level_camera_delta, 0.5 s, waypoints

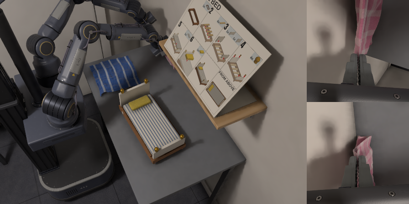R 98 1108 1134, 48 85 22, -78 52 -35, 3. L 12 1106 1329, 48 85 21, -77 53 -35, 2. Base. Camera 2019, 1 81 59, 100 -1 0

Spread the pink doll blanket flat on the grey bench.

R458549480489500524501 L458550480489500524498 B500500500
